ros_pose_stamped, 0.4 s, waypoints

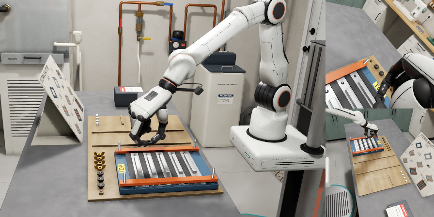R 613 248 108, 1 -1 -100, 91 42 1, 7, tips 25 45 154, 26 82 157, 9 64 90, -14 61 80, -31 59 73. Base. Camera 796 1361 645, -19 -92 -34, -98 18 5
pose: {position: {x: 0.6131, y: 0.2477, z: 0.1083}, orientation: {x: 0.538, y: 0.843, z: -0.002, w: 0.009}}
gripper: {position: 0.0066}
thumb: {thumb_x: 0.0245, thumb_y: 0.0450, thumb_z: 0.1545}
index: {index_x: 0.0260, index_y: 0.0822, index_z: 0.1566}
middle: {middle_x: 0.0091, middle_y: 0.0635, middle_z: 0.0904}
ring: {ring_x: -0.0142, ring_y: 0.0609, ring_z: 0.0803}
little: {little_x: -0.0310, little_y: 0.0589, little_z: 0.0729}
base: {forward: 0.0000, left: 0.0000, turn_left: 0.000}

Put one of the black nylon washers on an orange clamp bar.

pose: {position: {x: 0.5401, y: 0.2078, z: 0.0993}, orientation: {x: 0.347, y: 0.938, z: -0.003, w: 0.001}}
gripper: {position: 0.0000}
thumb: {thumb_x: 0.0244, thumb_y: 0.0490, thumb_z: 0.1529}
index: {index_x: 0.0266, index_y: 0.0783, index_z: 0.1550}
middle: {middle_x: 0.0091, middle_y: 0.0627, middle_z: 0.0900}
ring: {ring_x: -0.0144, ring_y: 0.0613, ring_z: 0.0800}
little: {little_x: -0.0305, little_y: 0.0589, little_z: 0.0729}
